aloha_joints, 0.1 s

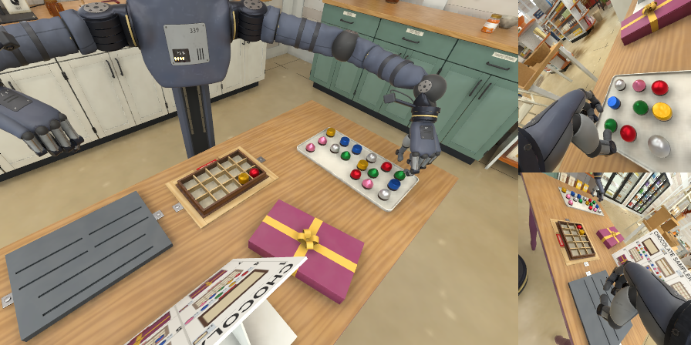R joints 80 70 -61 101 108 -78 -28, 501 -299 179, 0 0 -100, 50 87 0, 0, tips 17 35 107, 18 58 108, 7 43 74, -10 40 66, -21 39 60. L joints 74 61 -72 54 104 -58 -38, 635 514 30, 0 -1 -100, -92 39 0, 22, tips 17 -21 106, 17 -72 108, 6 -44 74, -9 -40 65, -21 -39 59. Torso joints 643. Base. Camera 966 -67 515, -64 26 -72, 33 94 4
[1.287, 1.066, -1.249, 0.935, 1.812, -1.016, -0.669, 0.23, 0.017, -0.021, 0.106, 0.017, -0.072, 0.108, 0.006, -0.044, 0.074, -0.009, -0.040, 0.065, -0.021, -0.039, 0.059, 1.398, 1.215, -1.057, 1.763, 1.887, -1.356, -0.492, 0.00, 0.017, 0.035, 0.107, 0.018, 0.058, 0.108, 0.007, 0.043, 0.074, -0.010, 0.040, 0.066, -0.021, 0.039, 0.060, 0.643, 0.000, 0.000, 0.000]

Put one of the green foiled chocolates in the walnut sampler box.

[1.275, 1.057, -1.247, 0.911, 1.817, -1.005, -0.693, 0.23, 0.017, -0.021, 0.106, 0.017, -0.072, 0.108, 0.006, -0.044, 0.074, -0.010, -0.040, 0.065, -0.021, -0.039, 0.059, 1.397, 1.216, -1.057, 1.763, 1.888, -1.356, -0.493, 0.01, 0.017, 0.035, 0.107, 0.018, 0.058, 0.108, 0.006, 0.044, 0.074, -0.010, 0.040, 0.065, -0.022, 0.040, 0.059, 0.643, 0.000, 0.000, 0.000]
